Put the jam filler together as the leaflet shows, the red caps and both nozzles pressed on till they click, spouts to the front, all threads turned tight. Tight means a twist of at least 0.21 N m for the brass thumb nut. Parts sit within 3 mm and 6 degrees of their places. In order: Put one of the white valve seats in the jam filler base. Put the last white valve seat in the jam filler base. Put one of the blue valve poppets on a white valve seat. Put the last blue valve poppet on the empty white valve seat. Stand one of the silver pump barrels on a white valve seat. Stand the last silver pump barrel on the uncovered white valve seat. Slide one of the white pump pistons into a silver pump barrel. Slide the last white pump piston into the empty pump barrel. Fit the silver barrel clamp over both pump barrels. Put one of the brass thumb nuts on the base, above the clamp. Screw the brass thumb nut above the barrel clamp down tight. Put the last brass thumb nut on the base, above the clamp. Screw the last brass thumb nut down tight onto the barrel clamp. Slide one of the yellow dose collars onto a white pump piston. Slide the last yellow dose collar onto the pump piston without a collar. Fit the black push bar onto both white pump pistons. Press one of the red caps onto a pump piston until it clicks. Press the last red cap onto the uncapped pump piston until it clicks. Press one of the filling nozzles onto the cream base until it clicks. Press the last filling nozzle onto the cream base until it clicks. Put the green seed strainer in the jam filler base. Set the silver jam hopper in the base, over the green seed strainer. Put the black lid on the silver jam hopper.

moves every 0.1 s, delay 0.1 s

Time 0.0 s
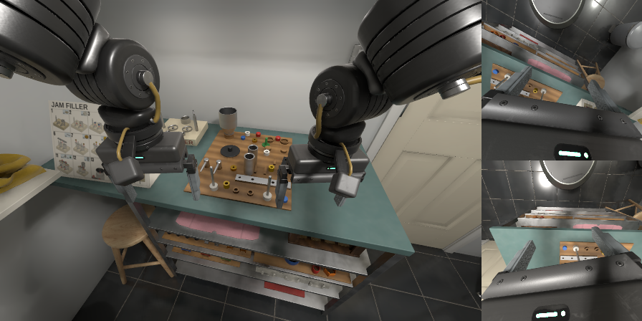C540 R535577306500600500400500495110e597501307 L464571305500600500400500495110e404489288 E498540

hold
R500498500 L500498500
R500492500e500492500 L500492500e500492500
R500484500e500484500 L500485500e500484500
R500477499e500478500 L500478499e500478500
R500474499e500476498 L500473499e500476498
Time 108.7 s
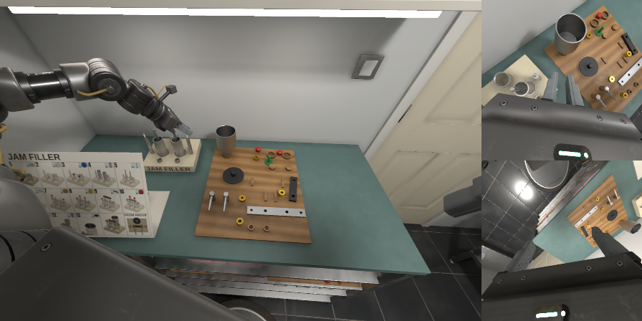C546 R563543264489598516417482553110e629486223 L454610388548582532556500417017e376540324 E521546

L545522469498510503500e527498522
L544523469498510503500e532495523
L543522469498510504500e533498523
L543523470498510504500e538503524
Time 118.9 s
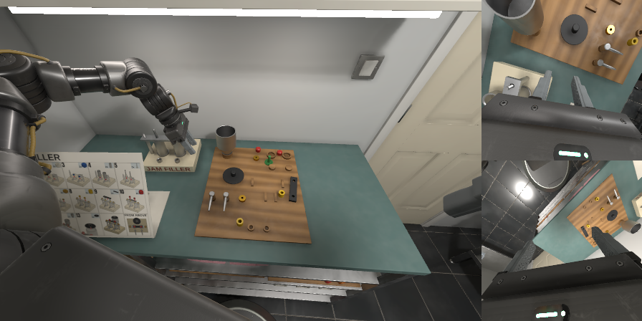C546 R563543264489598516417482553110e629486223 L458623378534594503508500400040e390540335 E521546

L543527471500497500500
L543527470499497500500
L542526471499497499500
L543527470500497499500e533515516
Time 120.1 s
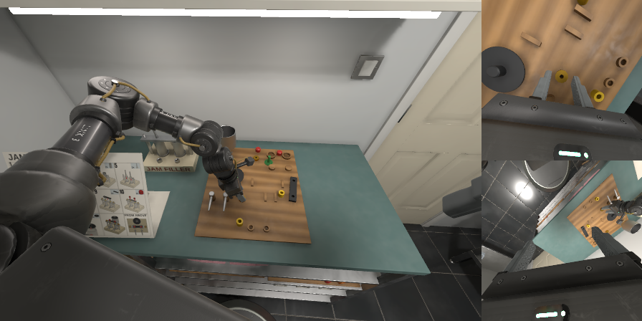C546 R563544264489598516417482553110e629487223 L502653347533594506520500402040e425558350 E521546

hold
hold
L500507500
L500514501501500501500
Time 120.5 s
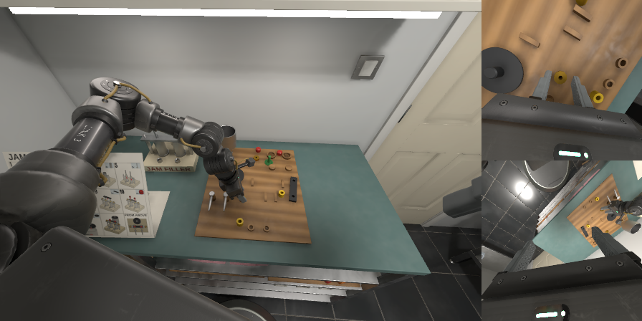C546 R563543264489598516417482553110e629487223 L503653347534594507520500402040e425559350 E521546

L499516501
L499513500
L500508500
hold
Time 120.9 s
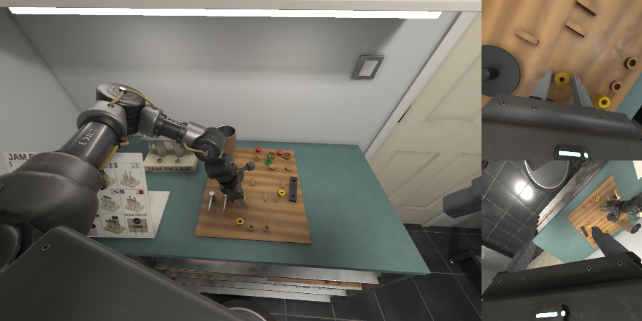C546 R563543264489598516417482553110e629487223 L502658347533594507520501402040e426563350 E521546

hold
L500499499500500500478
hold
hold
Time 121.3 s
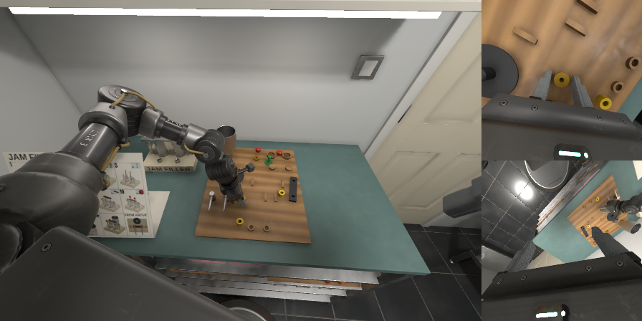C546 R563543264489598516417482553110e629487223 L503659347533594507520501402035e426563350 E521546

hold
hold
hold
L499491501
L498481503
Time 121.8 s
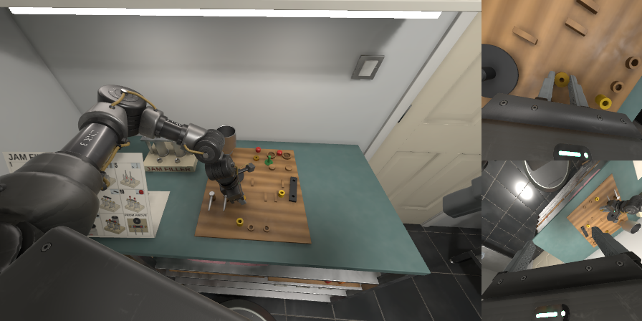C546 R563543264489598516417482553110e629487223 L502659347533594507520501402028e426563350 E521546

L491473511500499500500
L481471520500498500500
L472470527500498500500
L466469530500497500500e465477490
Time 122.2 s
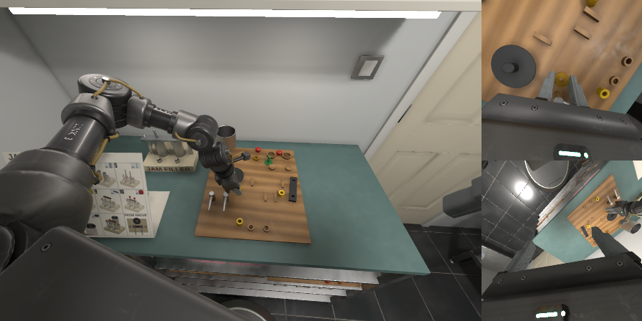C546 R563544264489598516417482553110e629487223 L497648353533594508522501402028e421556350 E521546

L463469529500496500500e465476488
L461470526500496500500e465479486
L459469522500497500500e464481483
L458470520500497500500
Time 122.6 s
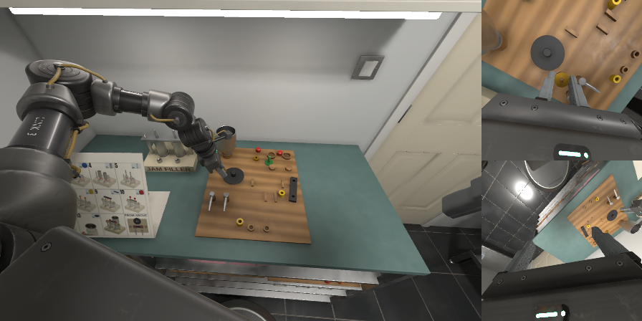C546 R563544264489598516417482553110e629487223 L482636364533594510527501404028e406548344 E521546

L457470518499497500500
L457469517500497501500
L455469516500496501500
L455470515500496501500
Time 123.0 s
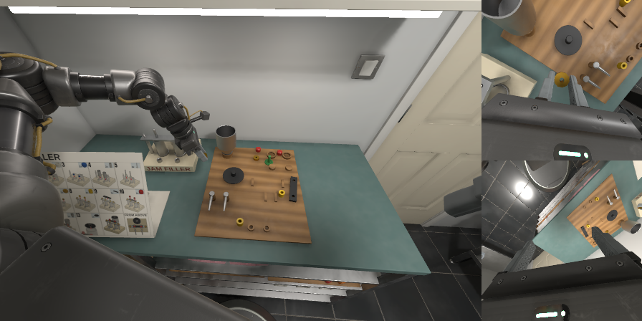C546 R563543264489598516417482553110e629486223 L462621372532594511532501405028e388540334 E521546

L455471514500497500500
L454474514500497500500e478492480
L451482515500496500500
L449490517500496501500
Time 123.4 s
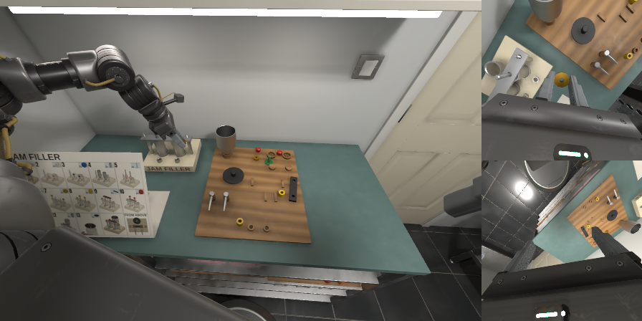C546 R563543264489598516417482553110e629487223 L445611377532594513536500407028e380538327 E521546

L448497519500496501500
L448500521500496501500
L449503523500496501500
L451504525500496501500
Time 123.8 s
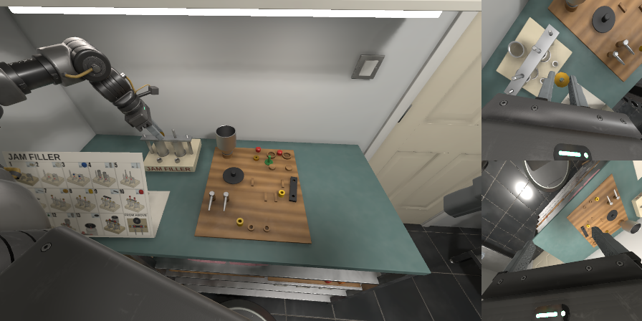C546 R563543264489598516417482553110e629487223 L421610386531594514541500409028e374540321 E521546

L453505530500496501500e508498508
L456505533500496501500e515495514
L463507533501496501500e521496519
L470510531501496501500
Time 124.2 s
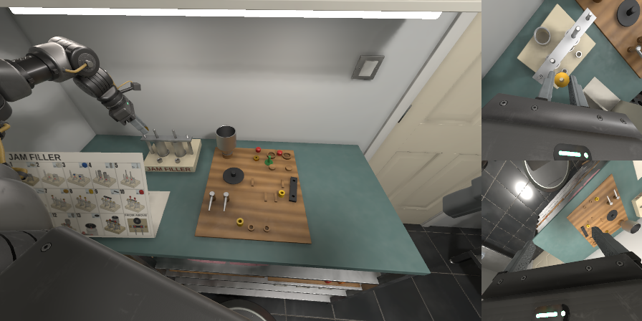C546 R563544264489598516417482553110e629487223 L405612397530594515546500411028e377539324 E521546

L482515521
L492516511
L497512504
hold
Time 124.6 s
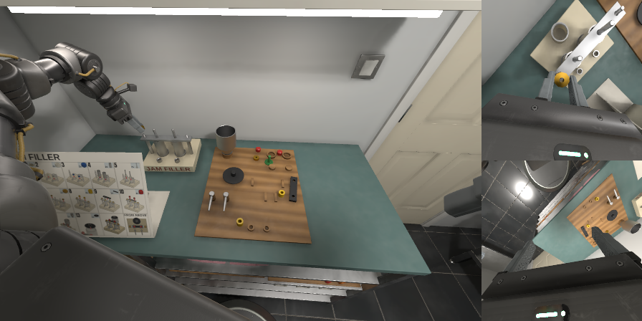C546 R563543263489598516417482553110e629486223 L397618404529594516548500412028e384541331 E521546

hold
L501499500
hold
L501502500
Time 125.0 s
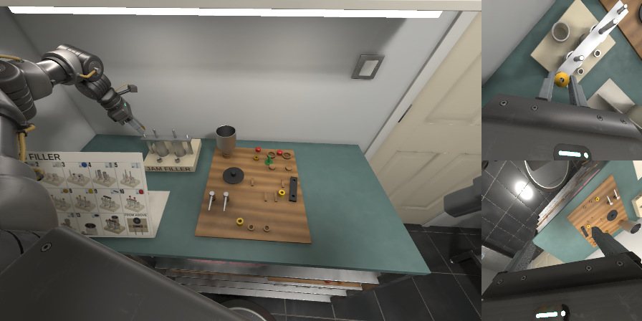C546 R563543264489598516417482553110e629486223 L398618405529594517548501412028e384541331 E521546

L501507500499499499500
L500510500
L500511500
L500511499
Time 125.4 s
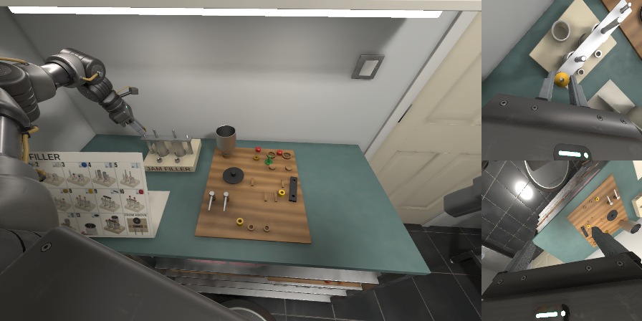C546 R563543264489598516417482553110e629486223 L398621405530594516549500413028e385543332 E521546

L500510499
L501508500
L501504501
hold
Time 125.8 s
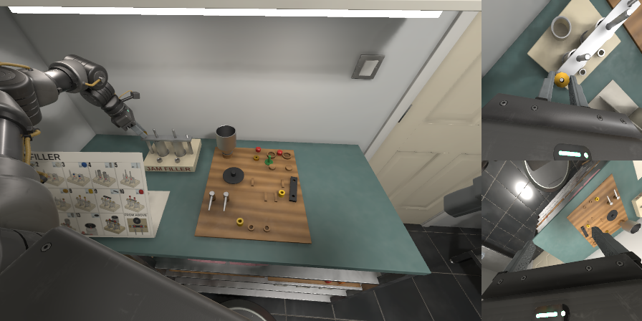C546 R563543264489598516417482553110e629486223 L398625404529594516549500413028e384545332 E521546

hold
hold
L501501501500501500510
L501501500500501500508
hold
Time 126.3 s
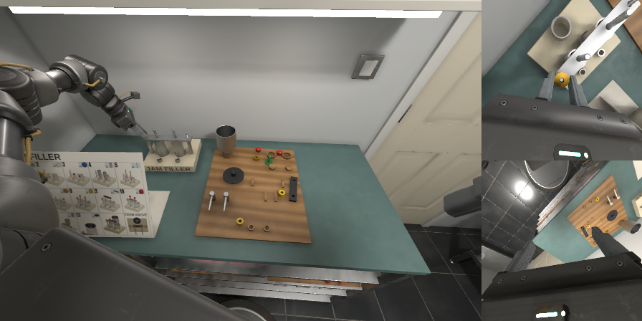C546 R563543264489598516417482553110e629486223 L398625405529594516549500413028e385545332 E521546

hold
L500500501500500501500
L500500500497500506500
L499500499494500511500
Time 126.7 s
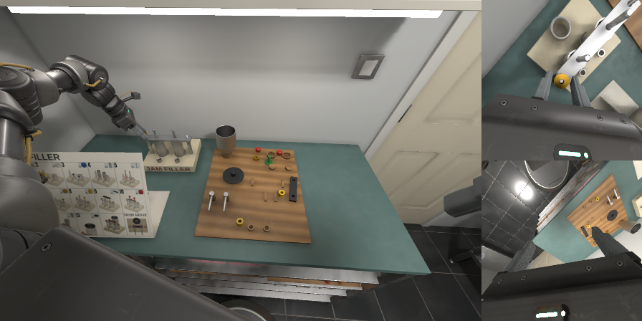C546 R563543264489598516417482553110e629486223 L398625404529594516548500412036e385545332 E521546

L500501499493500514500e530498519
L500501499492500514500
L500502499492500514500
L499501499493500513500
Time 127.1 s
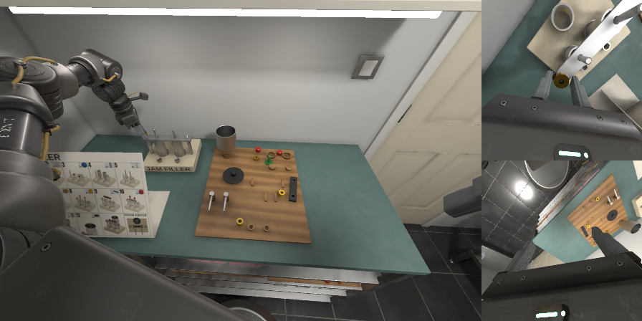C546 R563543264489598516417482553110e629486223 L397626404513599507548500413036e395544339 E521546

L499500499495500509500
hold
hold
hold
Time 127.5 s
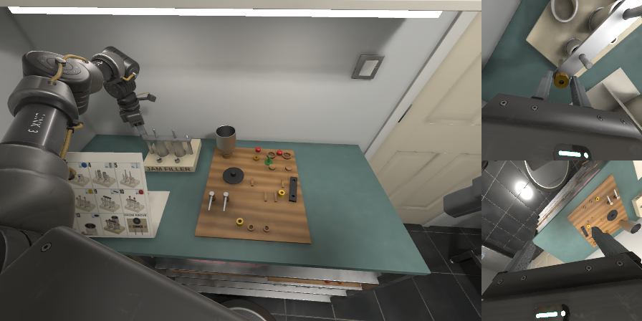C546 R563543264489598516417482553110e629486223 L397626404500600500548499413036e405544344 E521546

hold
L500500500500478500500
L500500500500456500500
L500500500500444501500
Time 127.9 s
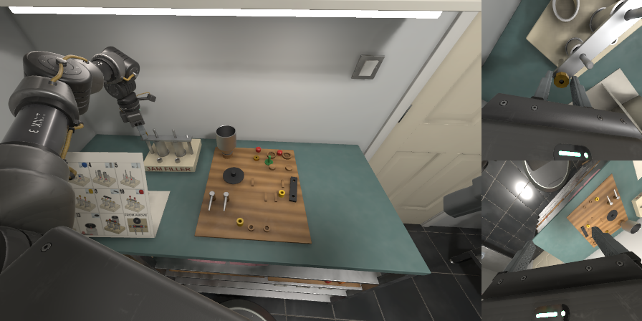C546 R563543264489598516417482553110e629486223 L397626404500600500557499418036e406545344 E521546

L500500500500444501500e499502501
L500500500500445500500
L500499500500445500500e499497500
L500500500500444500500
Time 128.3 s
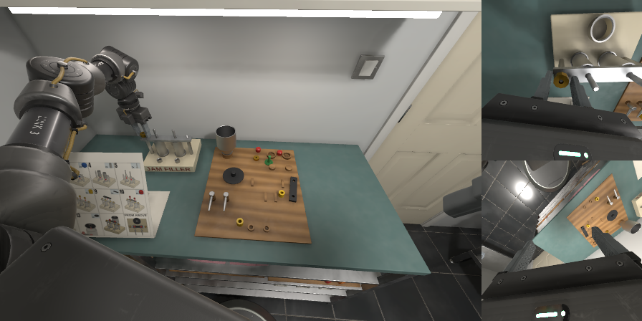C546 R563543264489598516417482553110e629487223 L397626404500600500598500483036e406547344 E521546

L500499500500445500500e499500500
L500500499500444500500e498500499
L500500500500444500500e499498499
L500500500500444500500e499500500
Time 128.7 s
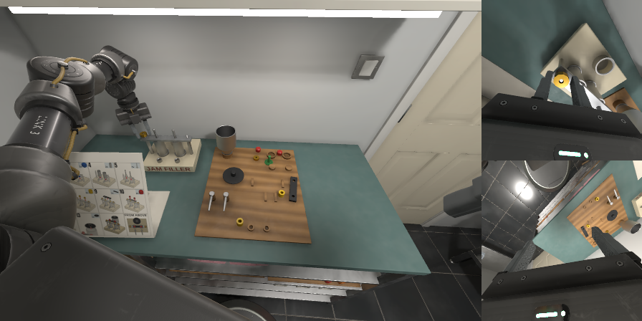C546 R563543264489598516417482553110e629487223 L397626404500600500581500558036e406546344 E521546

L500499500500444500500e499500500
L500500499500444500500e500501499
L500500500500444500500e501498499
L500500500500444500500
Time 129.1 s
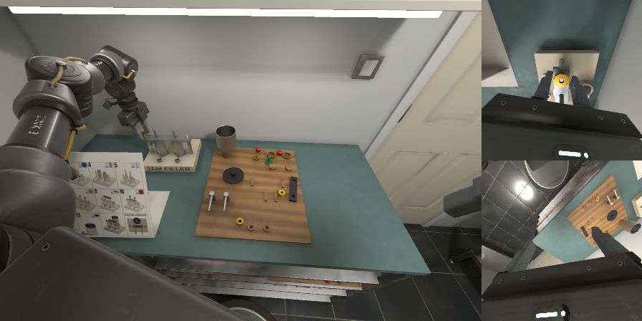C546 R563544264489598516417482553110e629487223 L397626404500600500506500600036e405546344 E521546

L500500500500444500500e501499499
L500500499500444500500
L500499499499445500500e502501502
L500500499499445500500e503498501
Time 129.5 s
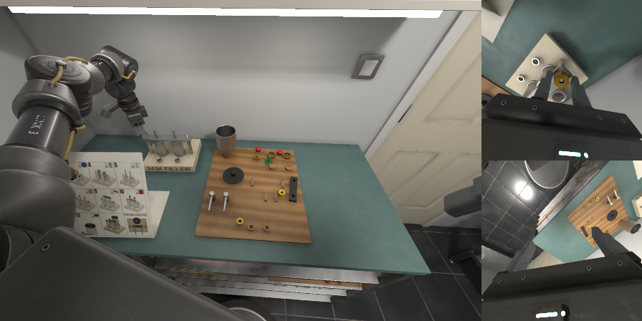C546 R563543264489598516417482553110e629486223 L397626404500600500433500574036e406546344 E521546

L500500500500444500500
L501500500500444500500e499501500
L500500500500444500500e500500500
L500499500500444500500e499499500
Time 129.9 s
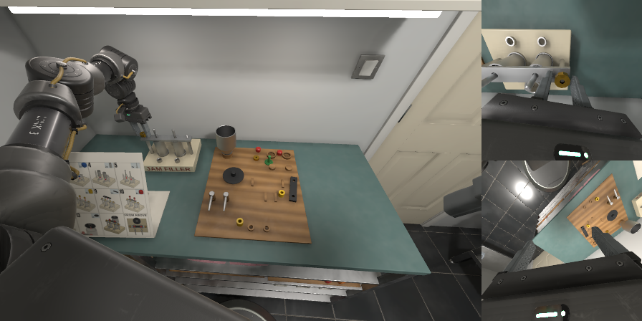C546 R563543264489598516417482553110e629486223 L397626404500600500401500513036e406546344 E521546

L500499499500444500500e499499499
L500500500500444500500
L500500500500448500500
L500500500500466500500
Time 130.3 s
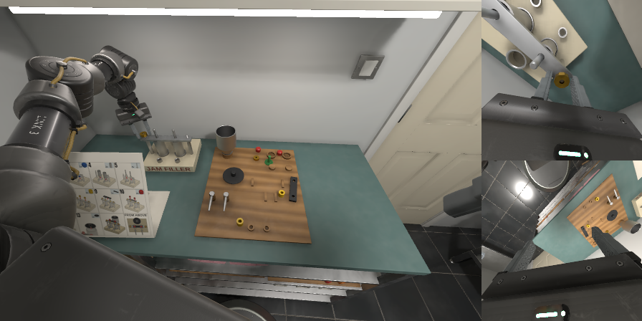C546 R563543264489598516417482553110e629487223 L397626404500600500421500439036e406547344 E521546

hold
L500500500500498500500
hold
hold
L500500500500500500482
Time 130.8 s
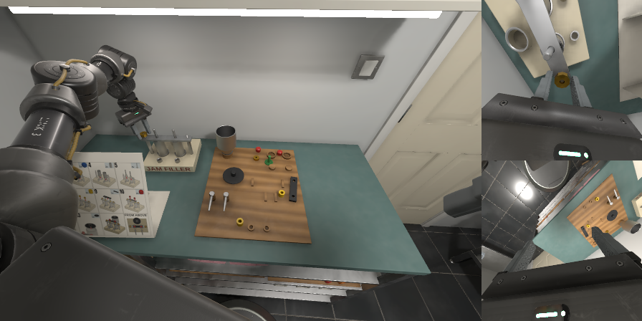C546 R563543264489598516417482553110e629487223 L397626404500600500443500418036e407548345 E521546

hold
hold
hold
hold
hold
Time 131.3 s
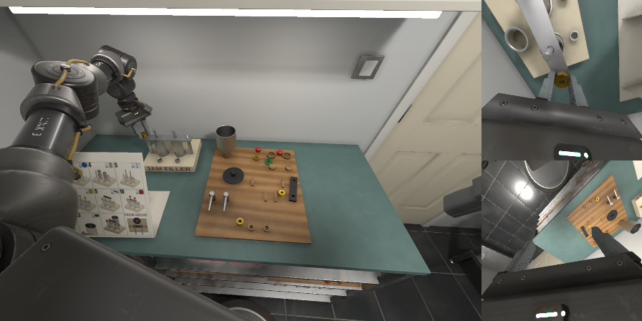C546 R563543264489598516417482553110e629487223 L397626404500600500443500418027e407548345 E521546

L501499500500512500500
L501499500500533500500e494492498
L501499500500550500500
L501499500500556500500
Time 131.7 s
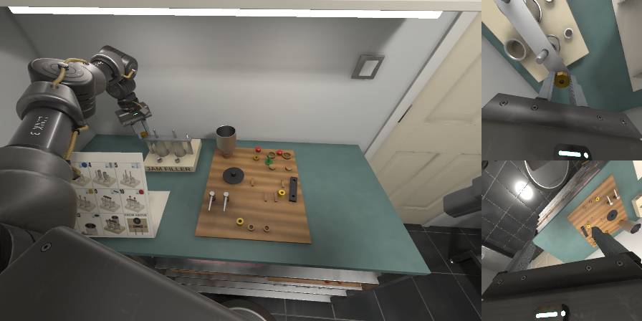C546 R563543264489598516417482553110e629487223 L397626404500600500421500438027e406547345 E521546

L501499500500556500500
L501499500500555500500
L501499500500556500500
L501499500500556500500
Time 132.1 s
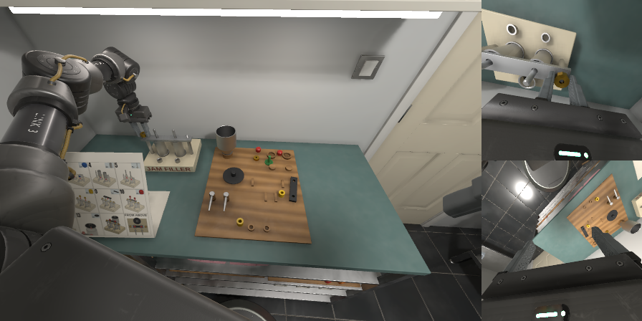C546 R563543264489598516417482553110e629487223 L397626404500600500401500513027e405544344 E521546

L501499500500557500500e501499500
L501499500500557500500
L501499500500556500500e500500500
L501499500500556500500
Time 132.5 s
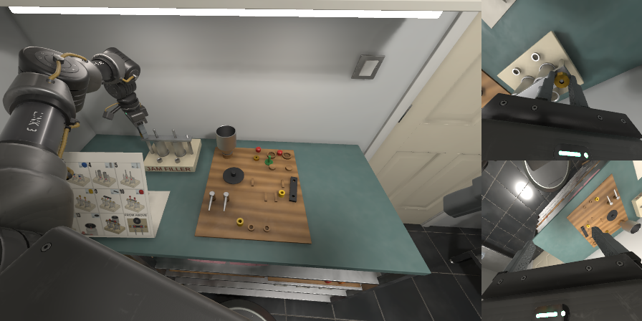C546 R563543264489598516417482553110e629487223 L397626404500600500440500580027e405542343 E521546

L501499500500557499500e502503501
L501499500500556500500
L501499500500556500500e500500500
L501499500500556500500e501499500
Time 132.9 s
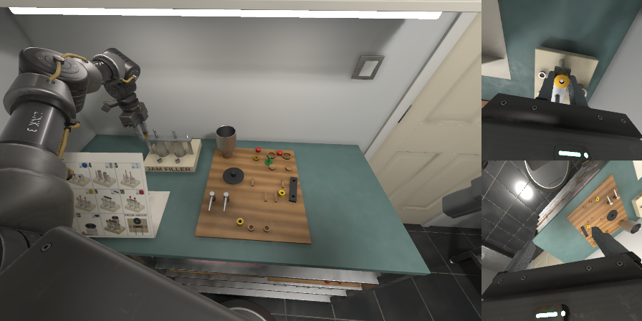C546 R563544264489598516417482553110e629487223 L397626404500600500526500597027e405542343 E521546

L501499500500556500500e500501500
L501499500500556500500
L501499500500556500500e502503501
L501499500500557500500
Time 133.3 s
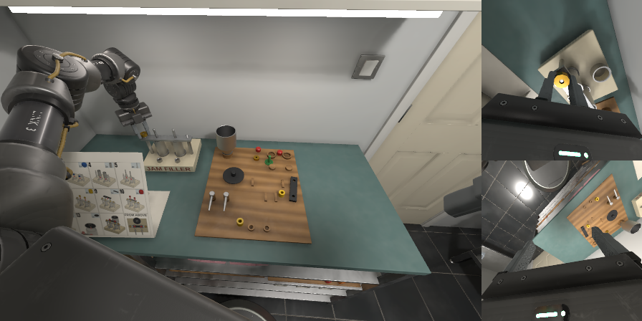C546 R563543264489598516417482553110e629487223 L397626404500600500582500557027e405542343 E521546

L501499500500556500500e500500500
L501499500500556500500e501499500
L501499500500556500500e500501500
L501499500500555500500e500501500
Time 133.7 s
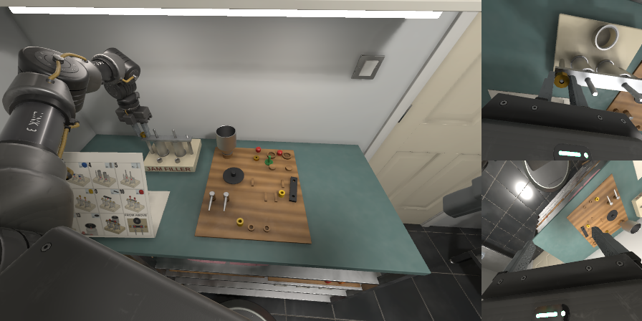C546 R563543264489598516417482553110e629486223 L397626404500600500598500481027e405542343 E521546

L501499500500556500500
L501499500500556500500e502501501
L501498500500544500500
L501498500500523499500
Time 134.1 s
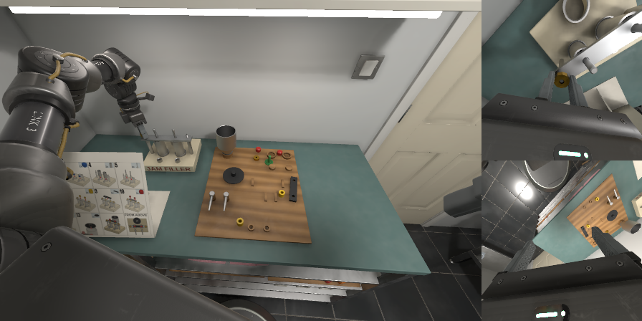C546 R563544264490598516417482553110e629487223 L397626404500600500556500417027e405543343 E521546

hold
L501498500500501500500
hold
L501498500500499500510
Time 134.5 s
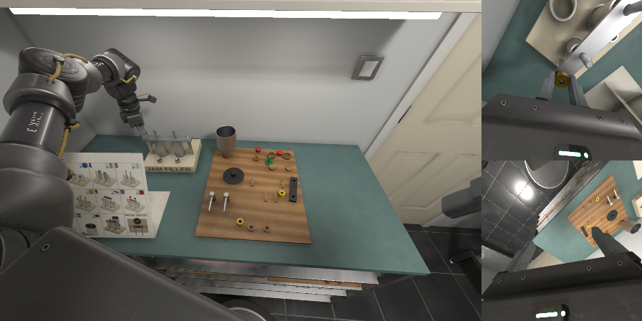C546 R563544264489598516417482553110e629487223 L397627404500600500546500411027e405543343 E521546

L501498500500499500508
hold
hold
L499501499500496500500
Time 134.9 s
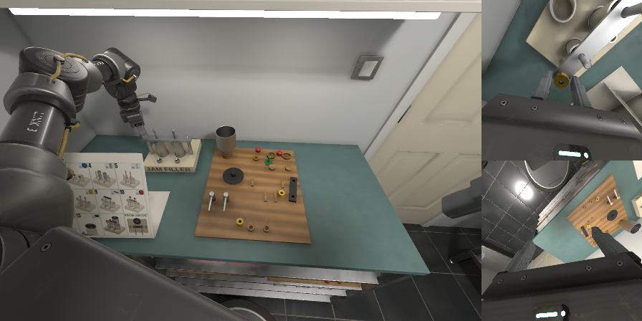C546 R563544264489598516417482553110e629487223 L397626404500600500546500411035e405542343 E521546

L499501500500478500500
L499500500500458500500
L500500500500447500500
L500500499500445500500
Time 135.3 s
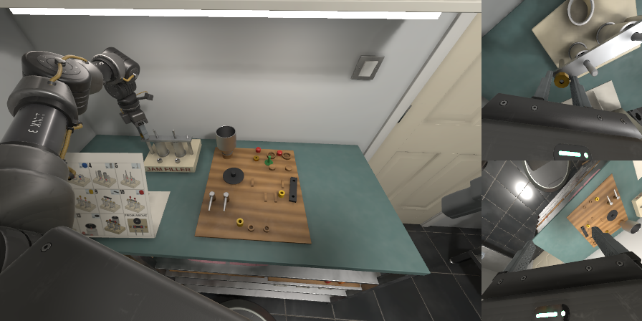C546 R563544264489598516417482553110e629487223 L397626404500600500582500443035e405545344 E521546

L500500499500444500500
L500500500500445500500e502504501
L500500500500445500500e501500500
L501499500500445500500e501500500
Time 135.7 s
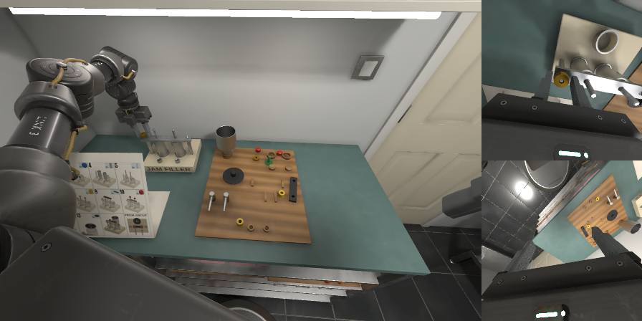C546 R563544264489598516417482553110e629487223 L397626404500600500600500509035e406547344 E521546

L500499500500445500500e500499500
L500500500500445500500e499499500
L500500500500445500500e499499500
L500500500500445500500e501500500
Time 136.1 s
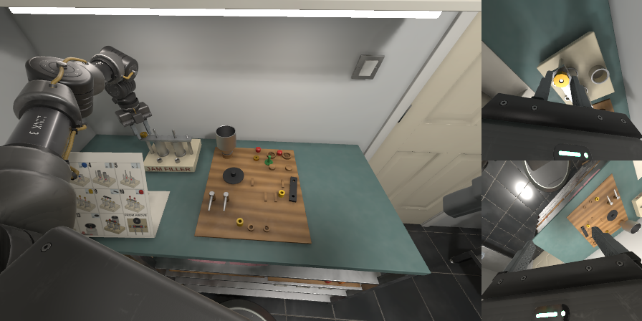C546 R563543264489598516417482553110e629487223 L397626404500600500564500577035e406546344 E521546

L500500499500445500500e500500499
L500500499500445500500e501501499
L500499500500445500500e502500500
L500499500500445500500e501499500
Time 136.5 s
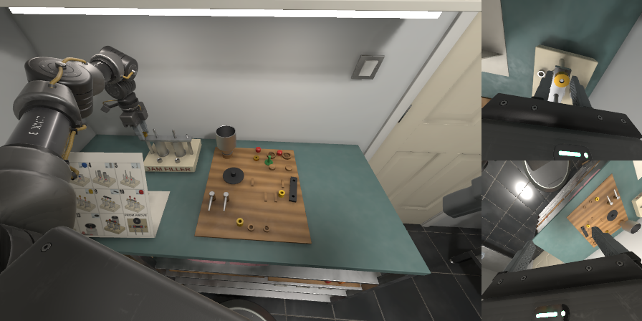C546 R563543264489598516417482553110e629487223 L397626404500600500490500600035e405546344 E521546

L501499500500445500500e502500500
L500500500500445500500e501500500
L500500500500444500500e499499500
L500500499500445500500
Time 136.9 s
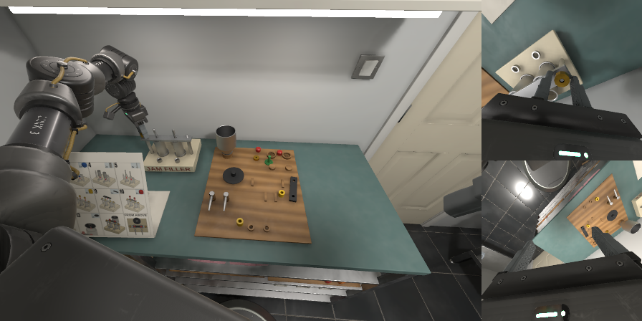C546 R563543264489598516417482553110e629486223 L397626404500600500423500564035e406546344 E521546

L500500499500445500500e499501500
L500500500500444500500e502499500
L500500500500445500500e500499500
L501500500500445500500e500499500
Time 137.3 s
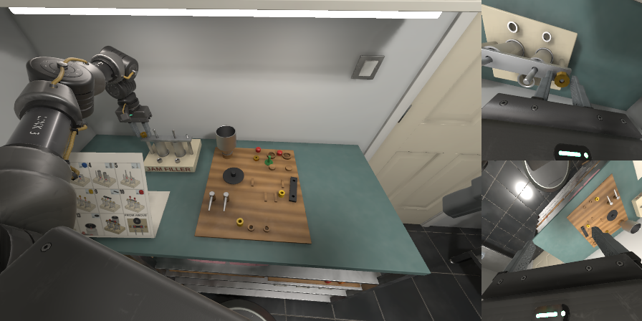C546 R563543264489598516417482553110e629487223 L397626404500600500401500490035e406546344 E521546

L500500500500445500500
L500499500500449500500
L500500500500467500500
L500500499500487500500
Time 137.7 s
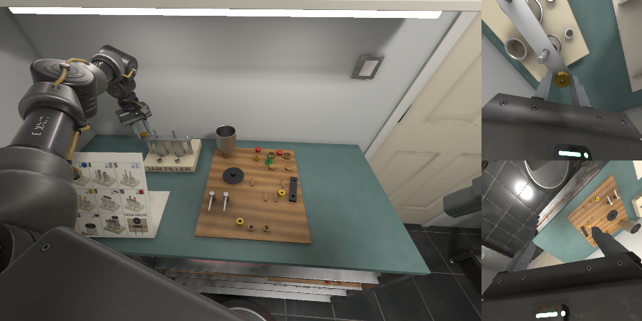C546 R563543264489598516417482553110e629487223 L397626404500600500433500425035e407547345 E521546

hold
hold
L500500500
hold
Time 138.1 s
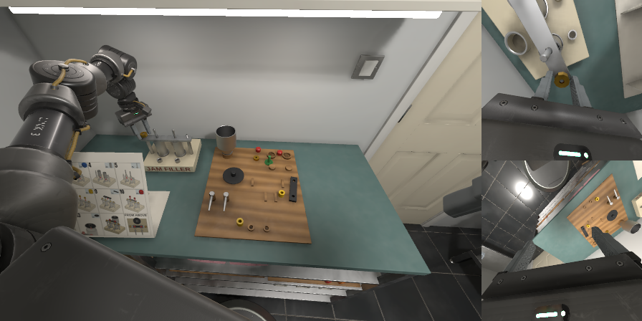C546 R563543264489598516417482553110e629487223 L397626404500600500437500422035e407548345 E521546

hold
L500500500500500500482
hold
hold
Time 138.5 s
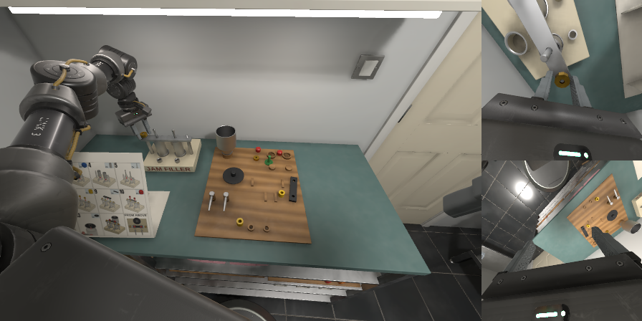C546 R563543264489598516417482553110e629487223 L397626404500600500437500422030e407548345 E521546

hold
hold
hold
L500499500500512500500
L500499500500533500500
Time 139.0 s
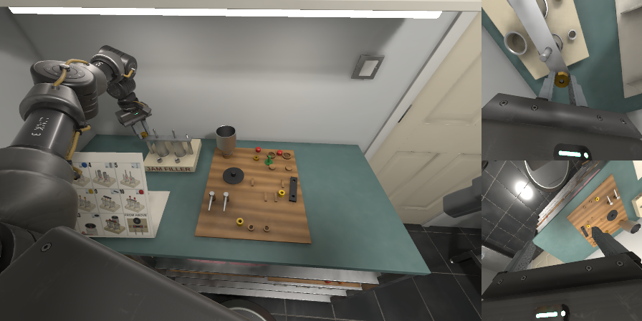C546 R563543264489598516417482553110e629487223 L397626404500600500436500423027e407548345 E521546

L501499500500550500500e495490497
L501499500500555500500
L501499500500556500500
L501499500500556500500
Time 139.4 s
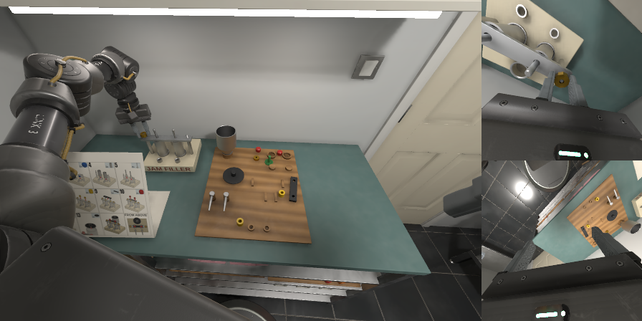C546 R563543264489598516417482553110e629487223 L397626404500600500402500481027e405545344 E521546

L501499500500556500500
L501499500500557500500
L501499500500555500500e501499500
L501499500500556500500
